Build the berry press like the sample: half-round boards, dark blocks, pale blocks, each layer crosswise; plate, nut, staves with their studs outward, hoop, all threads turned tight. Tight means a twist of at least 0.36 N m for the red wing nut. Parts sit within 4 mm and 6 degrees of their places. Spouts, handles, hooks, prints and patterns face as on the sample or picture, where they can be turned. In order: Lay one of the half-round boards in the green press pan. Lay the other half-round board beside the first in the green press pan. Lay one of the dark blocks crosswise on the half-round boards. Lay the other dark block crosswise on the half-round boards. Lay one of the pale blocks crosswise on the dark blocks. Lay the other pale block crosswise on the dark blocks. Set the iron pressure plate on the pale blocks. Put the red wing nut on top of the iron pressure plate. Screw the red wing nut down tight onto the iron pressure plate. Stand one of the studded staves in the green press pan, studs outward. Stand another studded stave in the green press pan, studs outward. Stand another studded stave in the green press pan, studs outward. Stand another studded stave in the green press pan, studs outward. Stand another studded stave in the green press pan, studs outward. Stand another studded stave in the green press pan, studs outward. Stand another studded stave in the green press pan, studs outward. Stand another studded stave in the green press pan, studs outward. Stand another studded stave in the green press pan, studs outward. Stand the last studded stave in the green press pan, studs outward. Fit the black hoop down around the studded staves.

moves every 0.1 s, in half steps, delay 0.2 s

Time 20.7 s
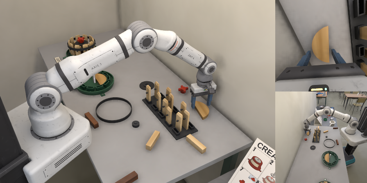C536 R574723513501600500403501476072e502615483

hold
hold
hold
hold
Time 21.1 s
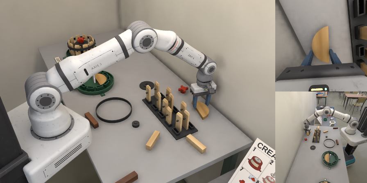C536 R574723513501600500403501476054e502615483

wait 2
R500474500500504500500
R500448500500510500500
R493424503500522500500
R483418504500532500500
R472418510500540500500
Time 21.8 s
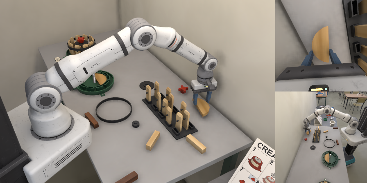C536 R574717513501600501402501481054e501612482

R458424513500542500500
R442438520498540499500
R430450524499540497500
R423464527498540499500
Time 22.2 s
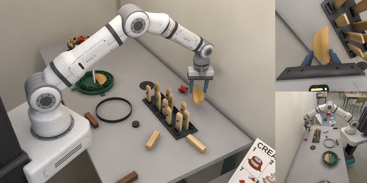C536 R567701515502600501400502508054e494599482

R419474526500542500500
R418486528500542500500
R415490528500540500500
R415492528498540499500
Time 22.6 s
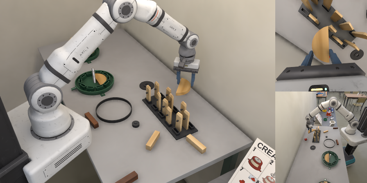C536 R551695520503600500407503537054e484586483

R416494527498542499500
R416494527498542499500
R415494528500540500500
R415492528500540500500
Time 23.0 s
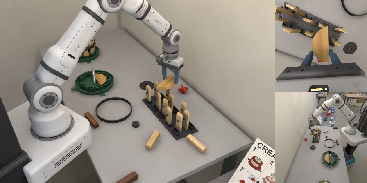C536 R534693526504600498421504562054e474578486

R415494528499542502500
R415494528497542501500
R415494528498540499500
R415494528498540499500
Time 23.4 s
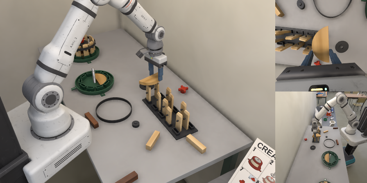C536 R519692531504600497439505579054e465573489

R416492527500542500500
R415494528499542502500
R415494528499542502500
R413494527497540501500
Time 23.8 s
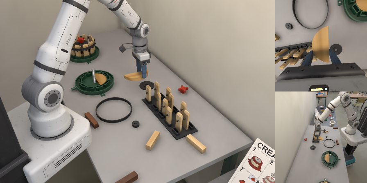C536 R500691538503600495468506595054e455569491

R415494528497540501500
R415494528500540500500
R415494528500542500500
R413494527499542502500
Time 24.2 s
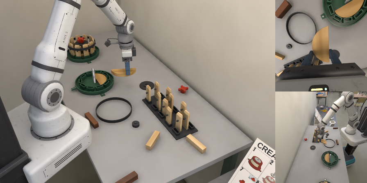C536 R482690544501600493496507600054e447566494

R415494528499542502500
R415494528499542502500
R415494528499542502500
R415494528499540502500
